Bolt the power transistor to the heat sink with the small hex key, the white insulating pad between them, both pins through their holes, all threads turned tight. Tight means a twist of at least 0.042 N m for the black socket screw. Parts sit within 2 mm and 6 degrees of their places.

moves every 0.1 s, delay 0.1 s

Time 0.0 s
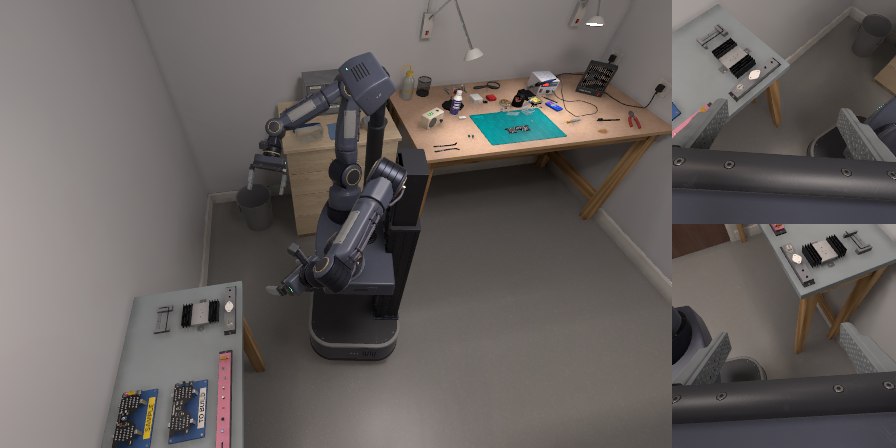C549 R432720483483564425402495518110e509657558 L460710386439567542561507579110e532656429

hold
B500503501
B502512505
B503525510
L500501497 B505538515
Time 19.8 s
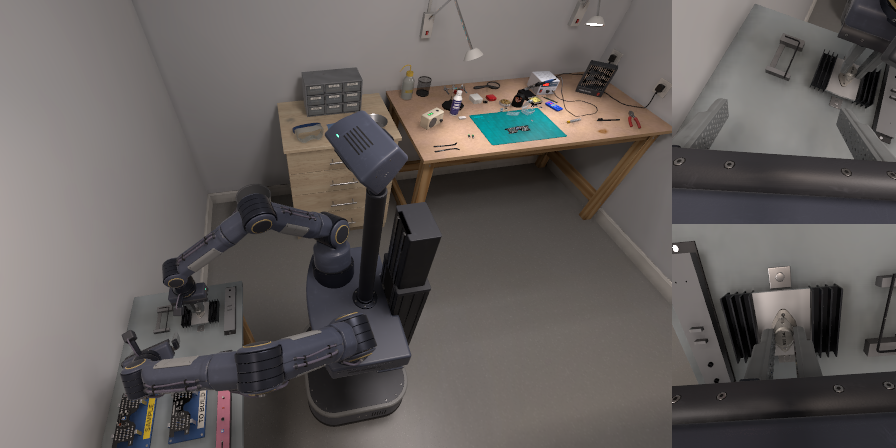C549 R377774393500600500402500482018e442677417 L364749351467570563588500547110e458682313

hold
hold
R501501501
R501503501
R501505501
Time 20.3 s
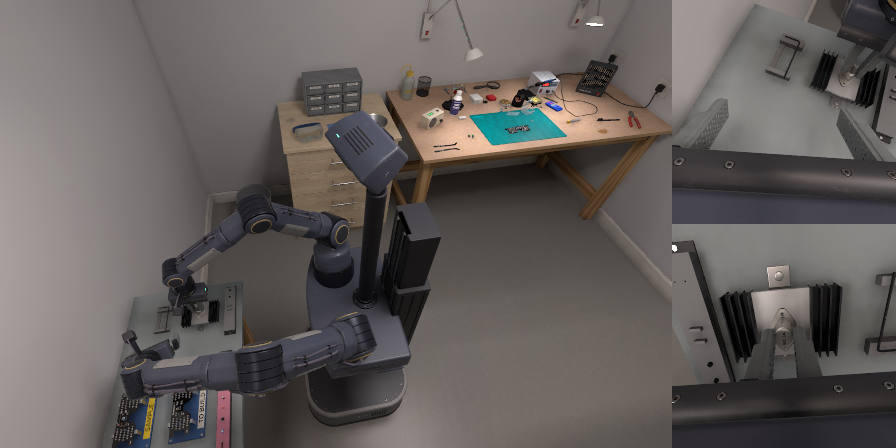C549 R377775393500600500402500483018e442678417 L364749351467570563588500547110e458682313

R501505501
R501505501
R501504500
R501504500
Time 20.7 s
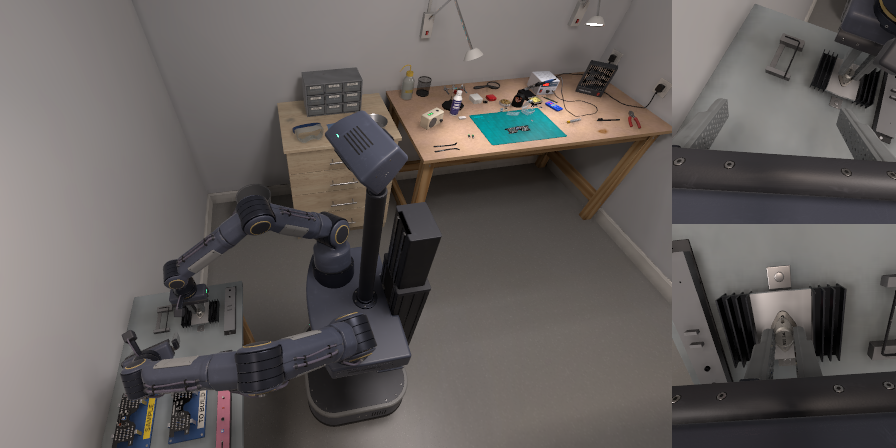C549 R377777393500600500402500483018e441679416 L364749351467570563588500547110e458682313

R501504501
R501505501
R501504501
hold
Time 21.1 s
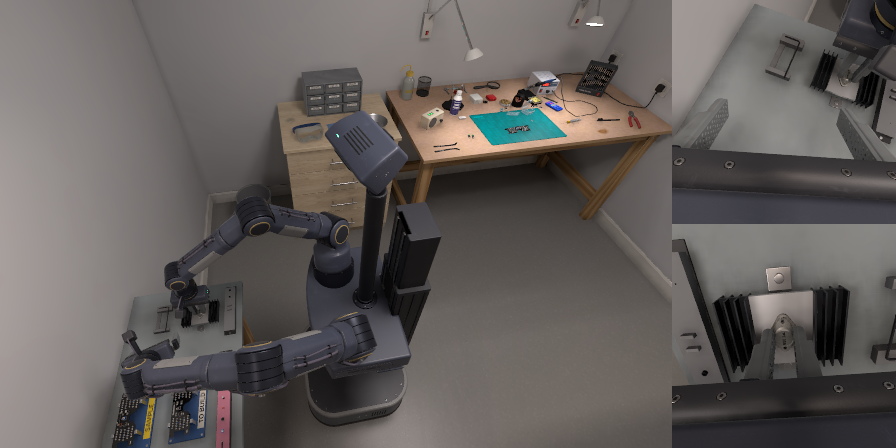C549 R377779393500600500402500483018e440679416 L364749351467570563588500547110e458682313

R501501501
hold
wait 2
R501500500499500500510
R501500500499500500508
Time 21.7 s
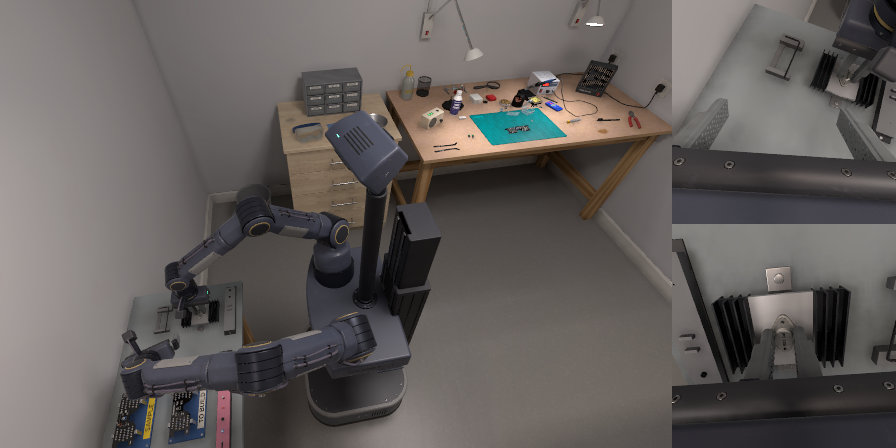C549 R377780393500600500402500483018e440679416 L364749351467570563588500547110e458682313

hold
hold
hold
hold
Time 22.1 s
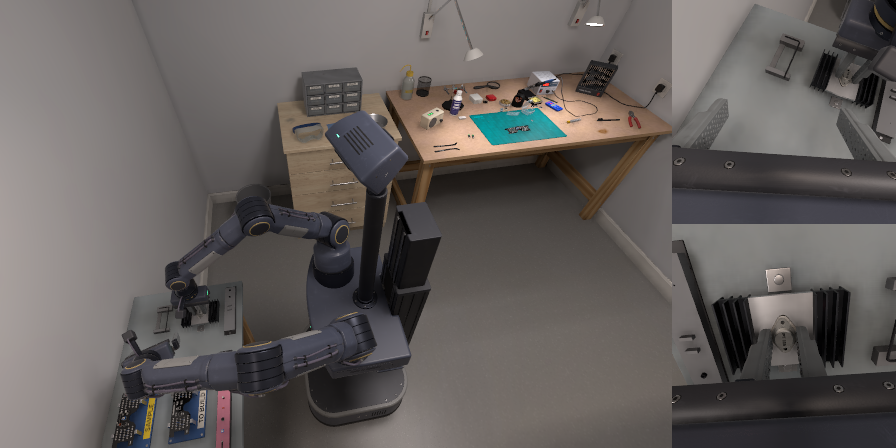C549 R377780393500600499402500483027e440679416 L364749351467570563588500547110e458682313

hold
hold
R501493501
R502488502
R511487508
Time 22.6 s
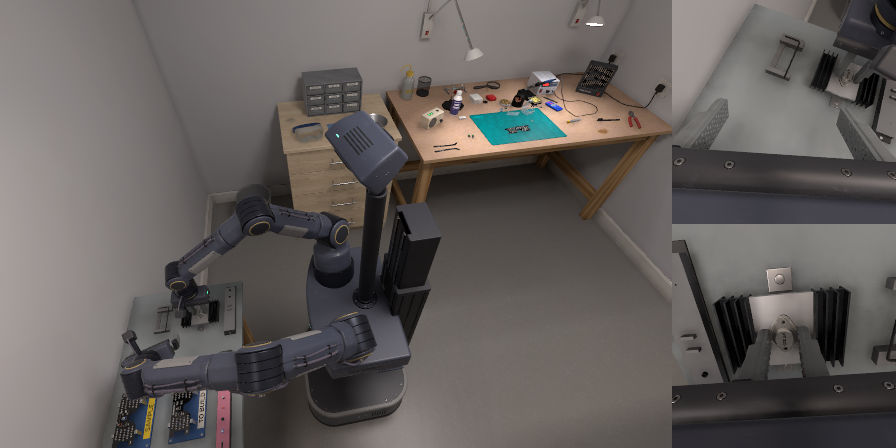C549 R378778393500600499402500483026e441678417 L364749351467570563588500547110e458682313

R523490515
R532494520
R535498522
R536500523
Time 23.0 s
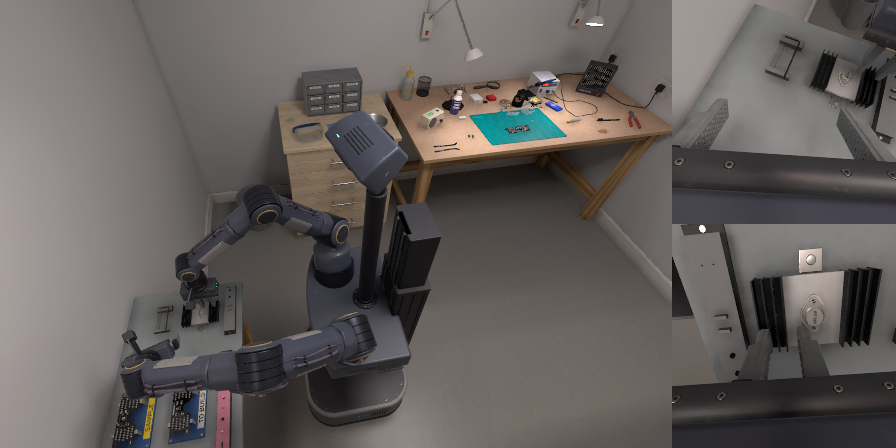C549 R387775399500600499402499483026e447672420 L364749352467570563588500547110e458682313

R534500522
R527500518
R518500511
R509500506
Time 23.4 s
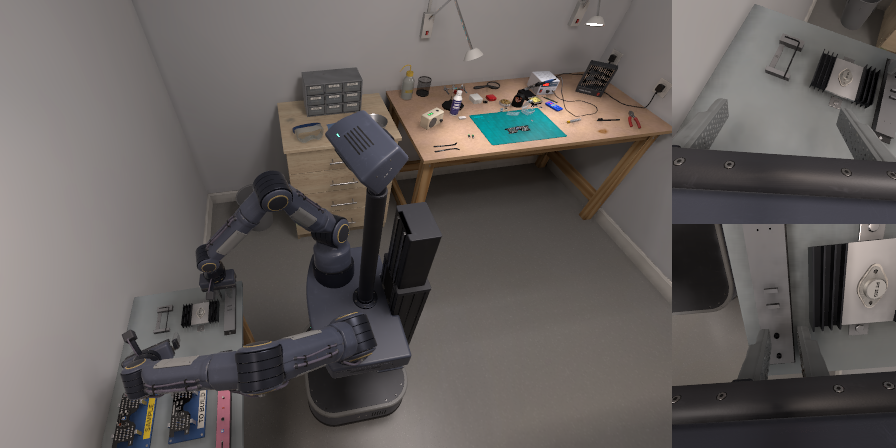C549 R400776407500600499402499483026e455664427 L364749352467570563588500547110e458682313

hold
hold
hold
R501504501
R501508500
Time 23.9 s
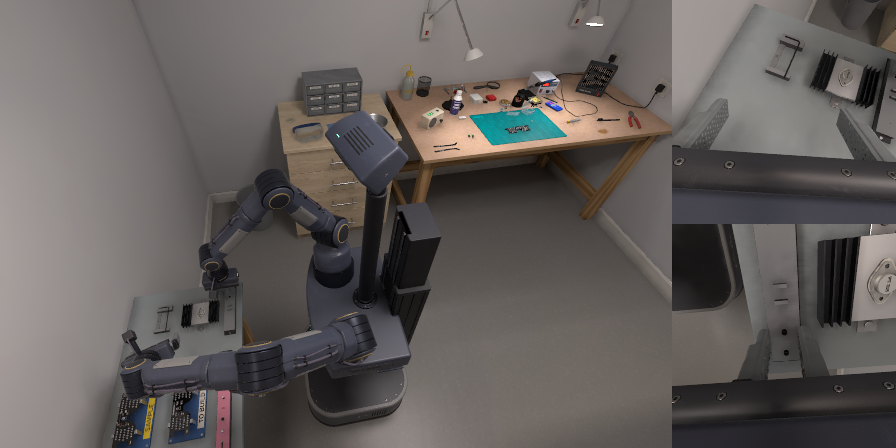C549 R400776407500600499402500483026e455664427 L364749352467570563588500547110e458682313

R501511500
R501511500
R501508501
R500504501
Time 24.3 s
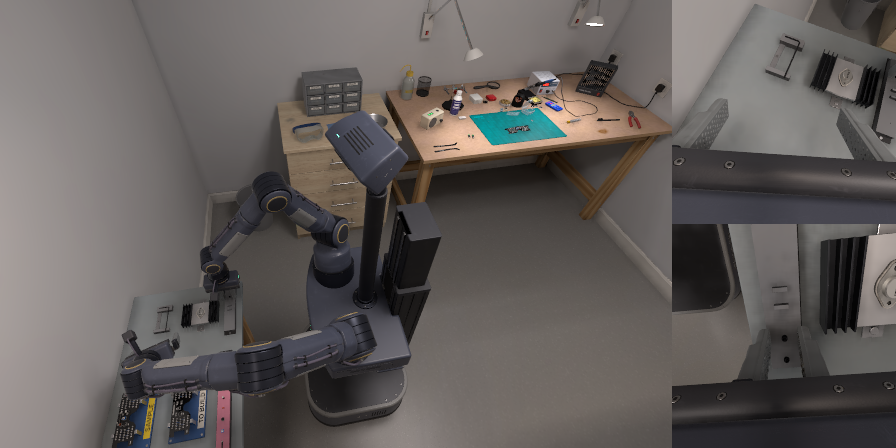C549 R400780407500600499402500483026e453666425 L364749352467570563588500547110e458682313

R500502501500500500500
hold
hold
hold
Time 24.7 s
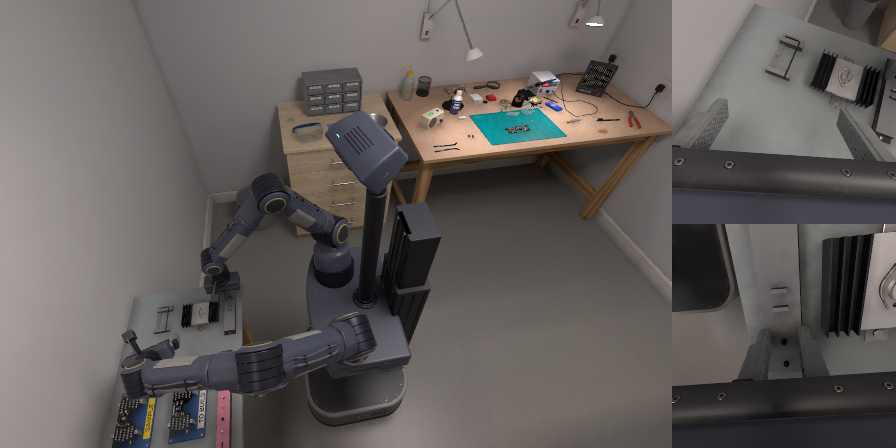C549 R400781407500600500402500483026e452666425 L364749352467570563588500547110e458682313

R501499500500500500474
hold
hold
hold
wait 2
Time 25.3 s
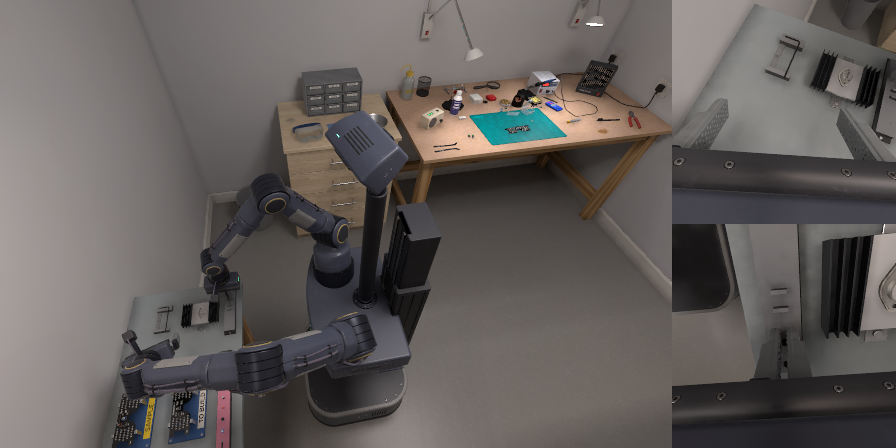C549 R400781407500600500402500483005e452666425 L364749352467570563588500547110e458682313

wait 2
R501497501
R501494501
R501489501
R499486499
R489484490
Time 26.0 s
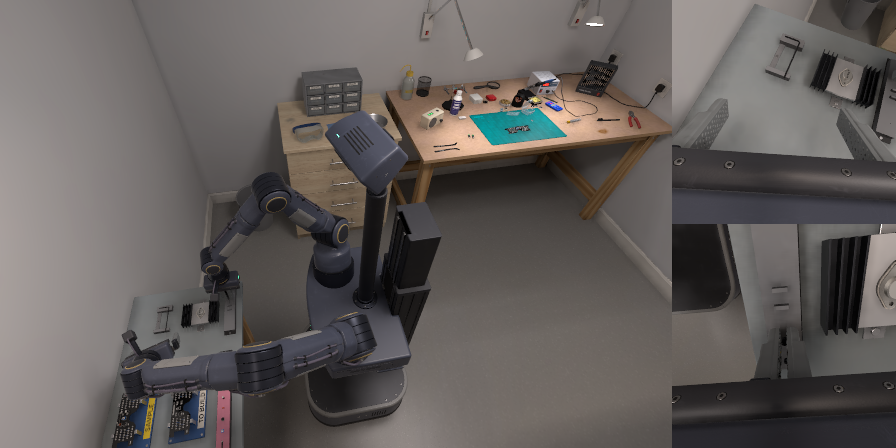C549 R400778407500600500402500483005e454665426 L364749352467570563588500547110e458682313

R478486480
R469491471
R464496467
R463500467
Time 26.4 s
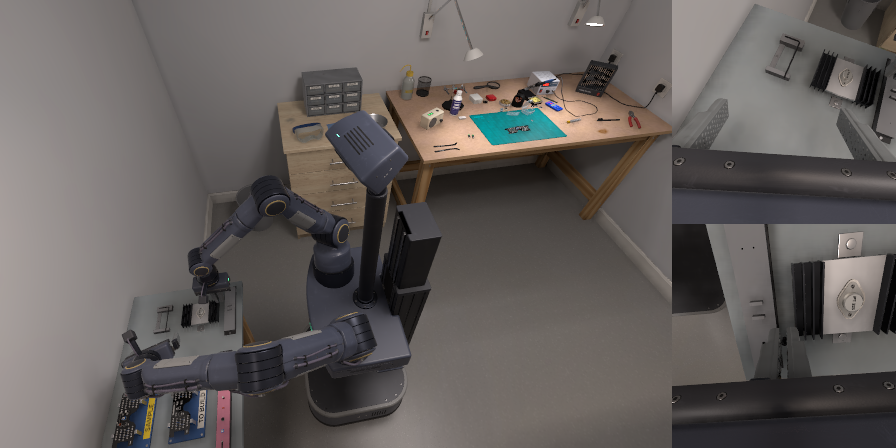C549 R390774398500600500402500482005e449670420 L364749352467570563588500547110e458682313

R467503470
R478505480
R489507490
hold
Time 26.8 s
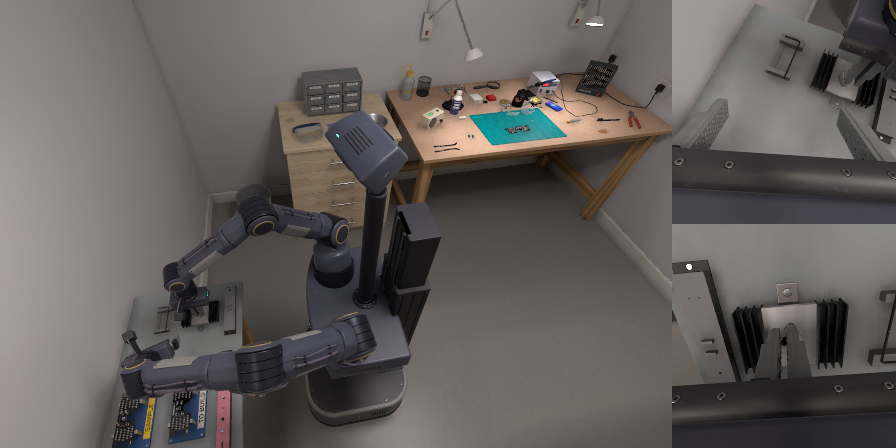C549 R379775388501600500402501483005e442679414 L364749351467570563588500547110e458682313

hold
hold
R501500501
R501502501
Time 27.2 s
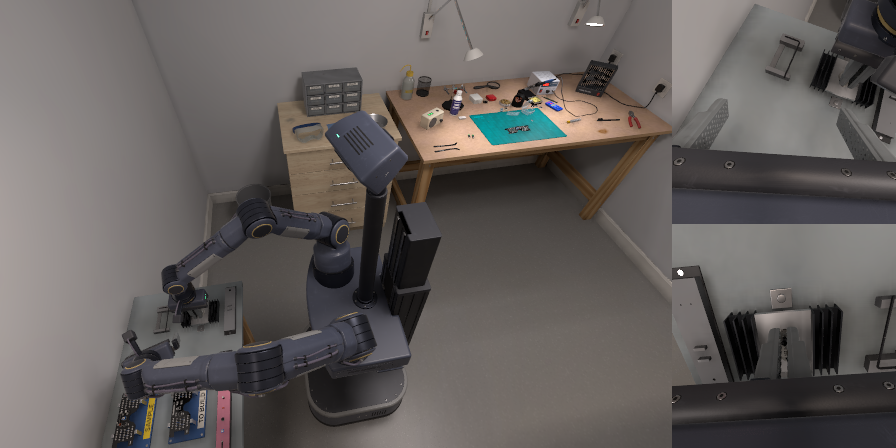C549 R378776388500600500402500483005e442679414 L364749351467570563588500547110e458682313

R501503501
R501504501
R501504501
R501505501
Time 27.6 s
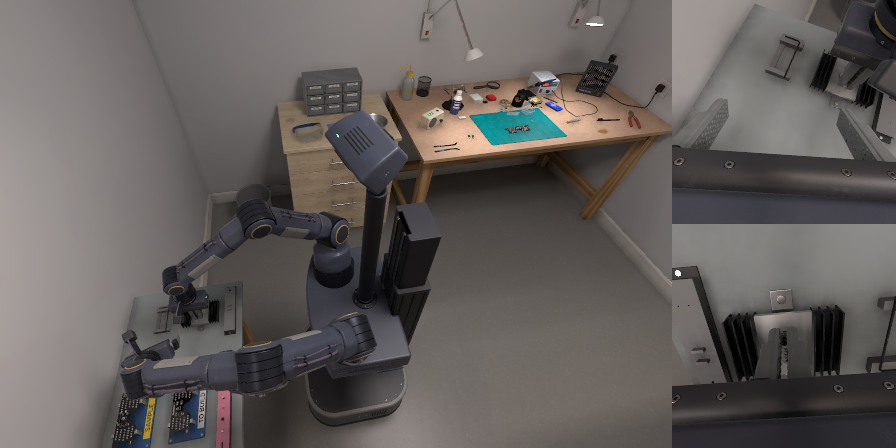C549 R378778388500600500402500483005e441680414 L364749351467570563588500547110e458682313

R500504501
hold
R501499501
hold
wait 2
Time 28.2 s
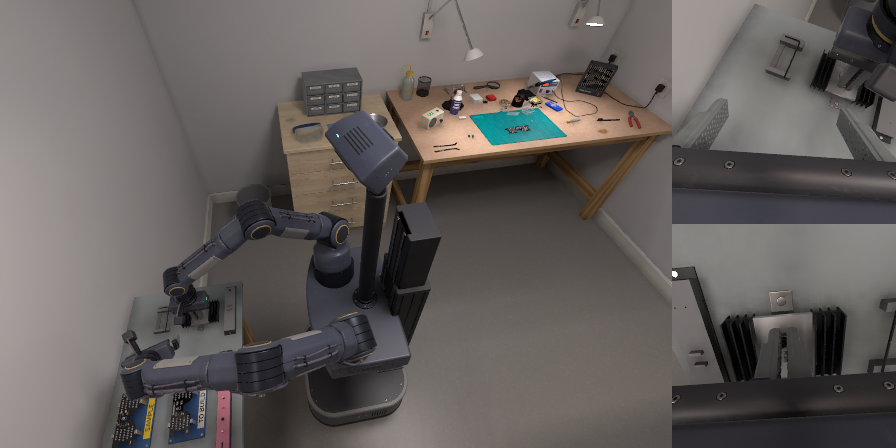C549 R378779388500600500402500483005e441680414 L364749351467570563588500547110e458682313

hold
hold
R501499501500500500510
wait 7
R501494501
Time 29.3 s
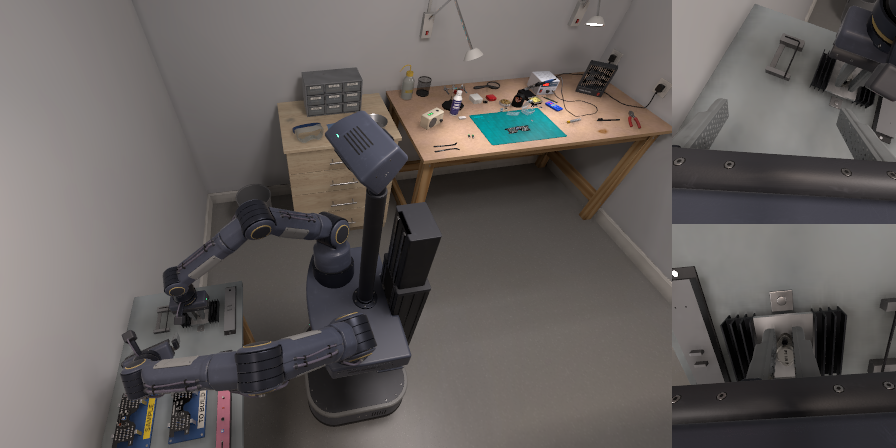C549 R378779388500600500402500483015e441680414 L364749351467570563588500547110e458682313

R502489503
R510489516
R521494530
R528497541
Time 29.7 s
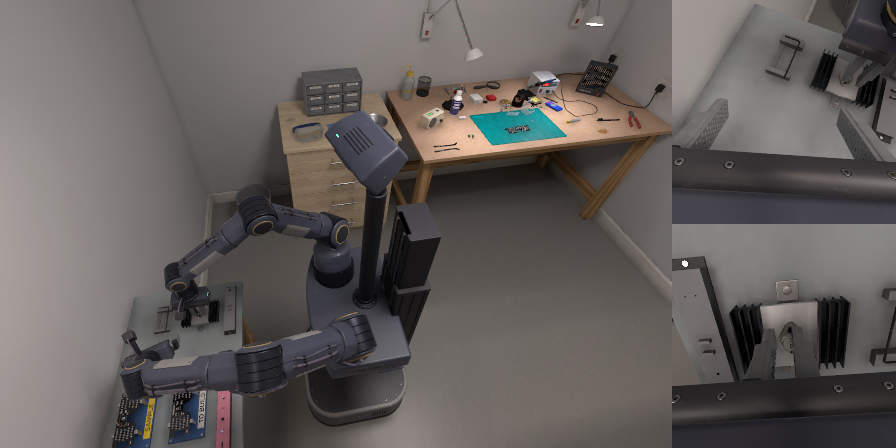C549 R382775393500600500402500483015e445675418 L364749351467570563588500547110e458682313

R530498545
R531499546
R530500543
R523500534
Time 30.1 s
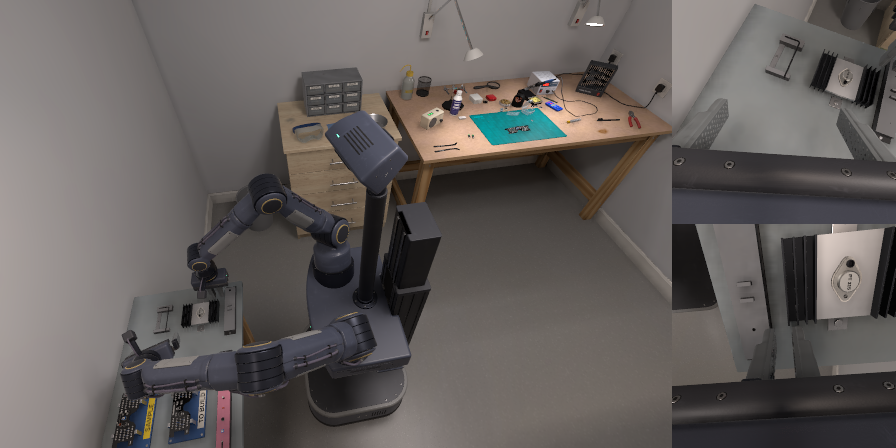C549 R394775411500600499402500483015e452665428 L364749352467570563588500547110e458682313

R516501524501500500500
R508500512
hold
hold
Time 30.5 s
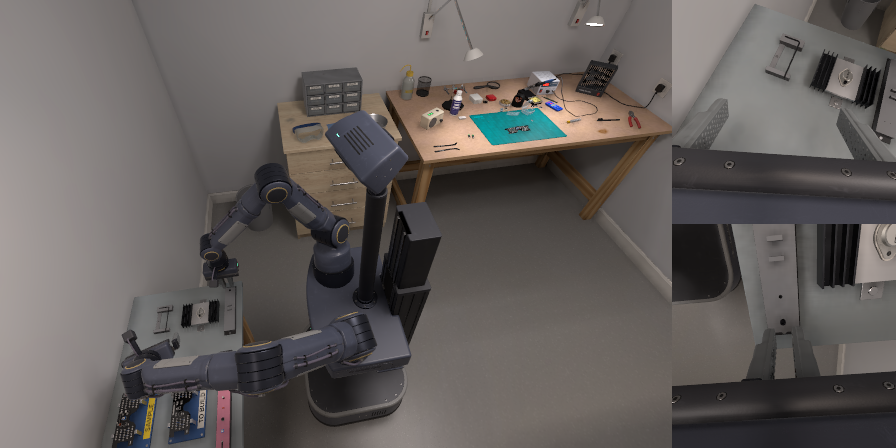C549 R398775417500600500402500483015e454663432 L364749352467570563588500547110e458682313

hold
hold
R501504501
R501509501
R502512501
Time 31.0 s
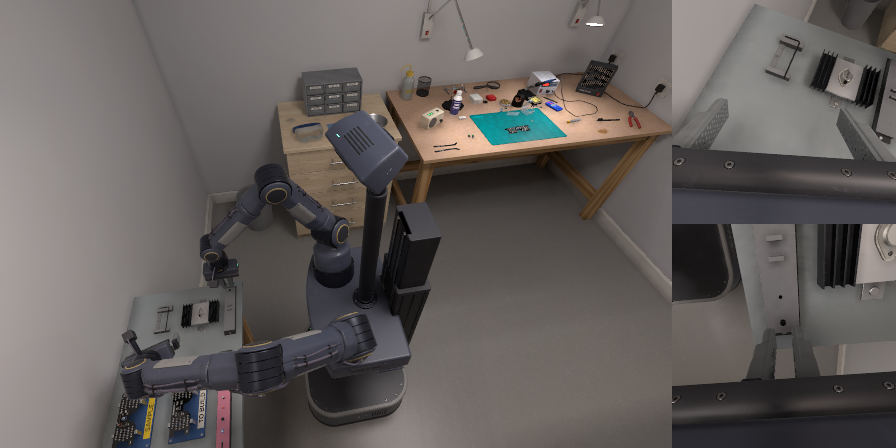C549 R398776417500600500402500483015e454663432 L364749352467570563588500547110e458682313

R501511500
R501508500
R500505500
hold
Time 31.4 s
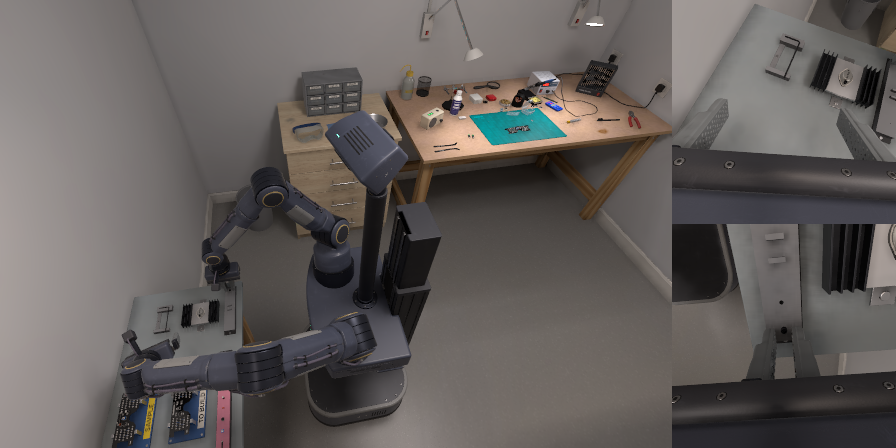C549 R399781417500600500402500483015e451665430 L364749352467570563588500547110e458682313

hold
R501499501
hold
R501499501500500500484
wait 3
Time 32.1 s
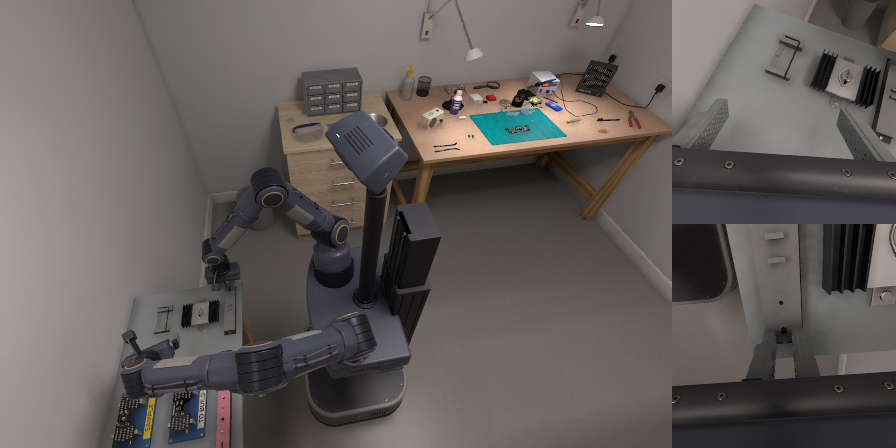C549 R398781417500600500402500483006e451665430 L364749352467570563588500547110e458682313

hold
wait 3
R501497500
R501494500
R501490501
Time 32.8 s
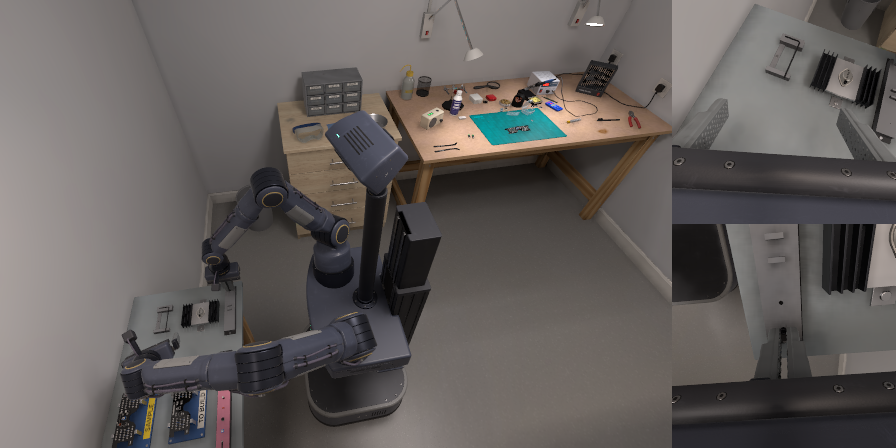C549 R399780417500600500402500483005e452665430 L364749352467570563588500547110e458682313

R499487499
R489484491
R478485481
R468490472
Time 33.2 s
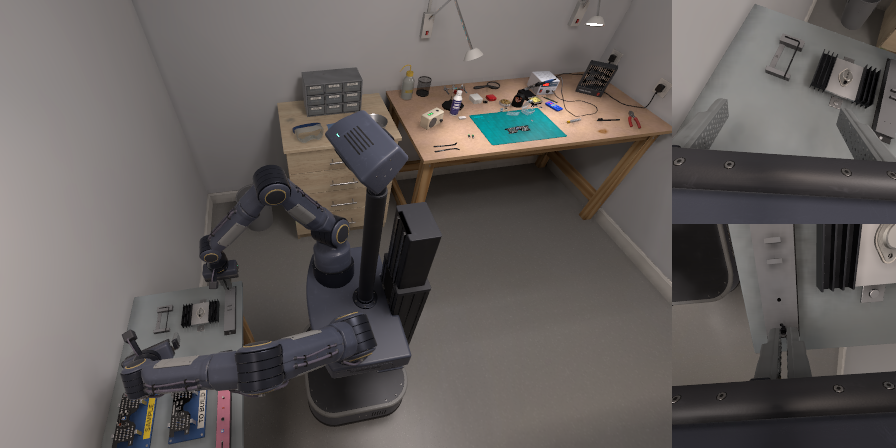C549 R395775415500600500402500483005e452665429 L364749352467570563588500547110e458682313

R464497468
R463501468
R468503472
R479505482
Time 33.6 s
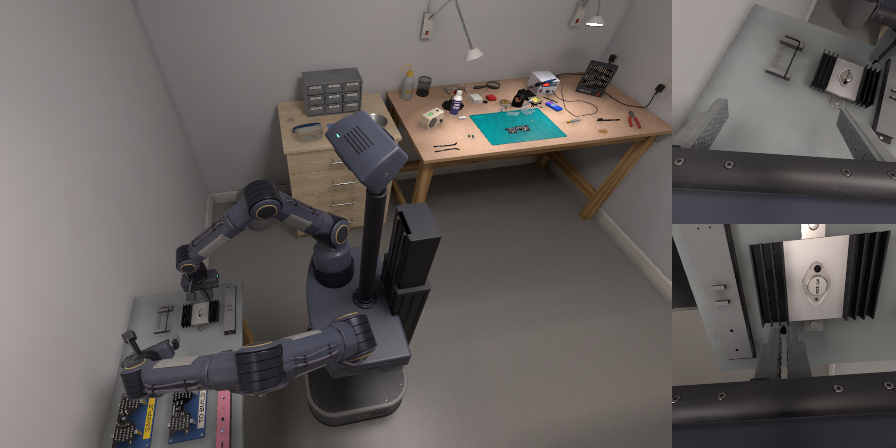C549 R382774404501600501402501483005e445672423 L364749351467570563588500547110e458682313

R490506490
R497504498
hold
hold
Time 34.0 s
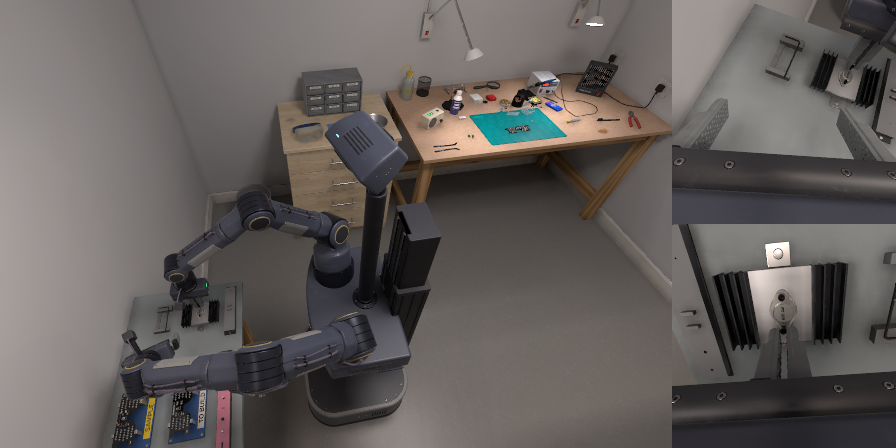C549 R376776398500600500402500483005e441677419 L364749352467570563588500547110e458682313

hold
R501500501
R501502501
R501504501
R501505501
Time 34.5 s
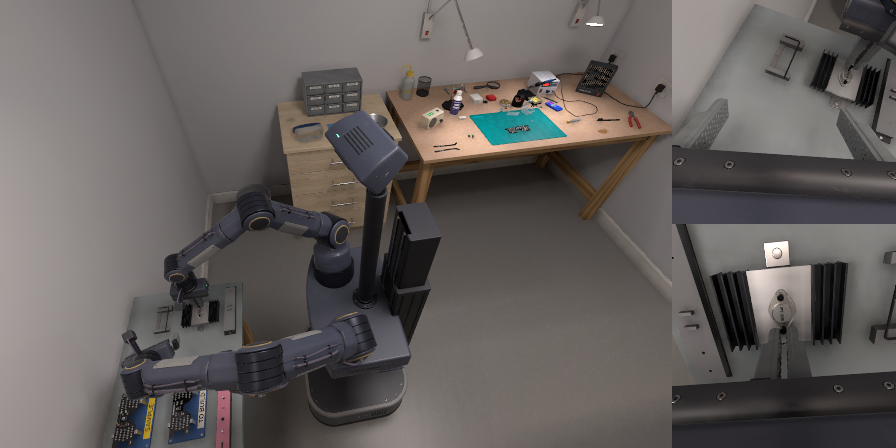C549 R376777398500600500402500483005e441677419 L364749351467570563588500547110e458682313

R501504501
R501504501
R501503500
hold
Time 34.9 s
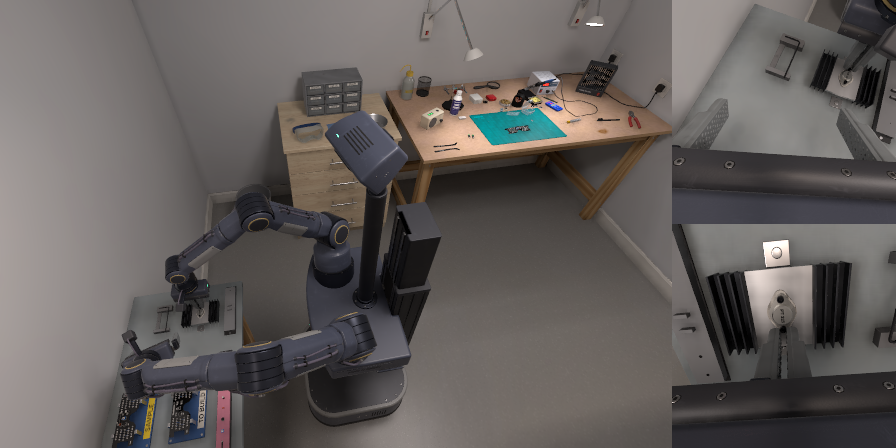C549 R376778399500600500402500483005e440678419 L364749352467570563588500547110e458682313

R501499500
hold
hold
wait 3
R501499500499500500511
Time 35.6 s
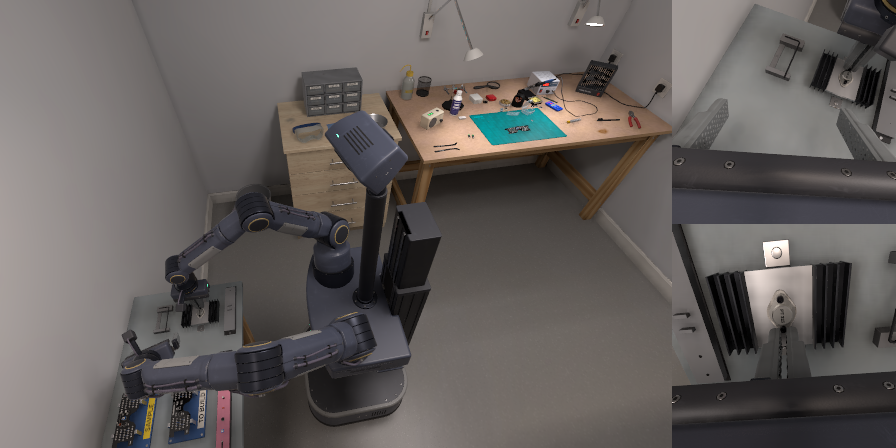C549 R376778399500600500402500483005e440678419 L364749352467570563588500547110e458682313

hold
hold
hold
hold
